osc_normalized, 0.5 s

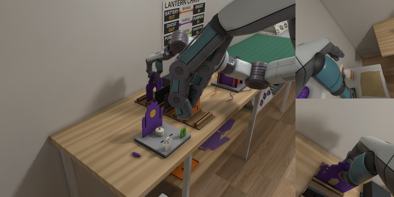R 921 -337 148, 8 -3 -100, 94 -34 9, 0, tips 21 47 153, 29 67 155, 6 67 154. L 504 545 525, 0 0 -100, -100 0 0, 119, tips 21 14 152, 30 -130 154, 6 -130 154. Base. Camera 528 810 667, 31 -83 -47, -94 -34 -2

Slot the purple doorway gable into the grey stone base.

[-0.045, 0.186, 0.588, 0.000, 0.000, 0.000, 1.00, 0.000, 0.000, 0.000, 0.000, 0.000, 0.000, 0.000, 0.000, 0.000, 0.000, 0.000, 0.000, 0.000, 0.000, 0.000, -1.00, 0.000, 0.000, 0.000, 0.000, 0.000, 0.000, 0.000, 0.000, 0.000, 0.000, 0.000, 0.000]
